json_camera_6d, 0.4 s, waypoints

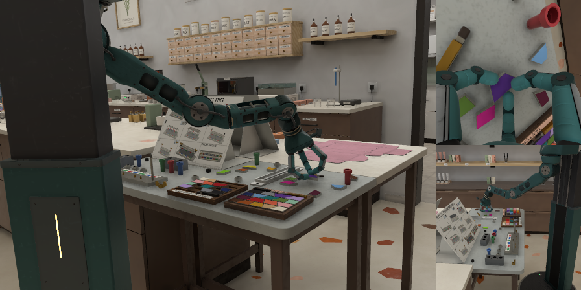R 301 100 1245, 40 91 -9, -14 -3 -99, 24, tips 0 -25 137, 12 7 132, -19 11 137. Base. Camera 362, -5 -98 -18
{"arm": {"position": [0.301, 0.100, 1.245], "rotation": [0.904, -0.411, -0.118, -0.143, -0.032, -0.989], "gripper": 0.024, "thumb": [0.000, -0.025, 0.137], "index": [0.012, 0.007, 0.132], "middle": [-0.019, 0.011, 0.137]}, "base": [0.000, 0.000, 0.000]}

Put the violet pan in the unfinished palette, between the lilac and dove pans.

{"arm": {"position": [0.220, 0.088, 1.231], "rotation": [0.904, -0.412, -0.117, -0.143, -0.031, -0.989], "gripper": 0.009, "thumb": [0.000, -0.019, 0.133], "index": [0.011, 0.007, 0.132], "middle": [-0.010, 0.006, 0.132]}, "base": [0.000, 0.000, 0.000]}
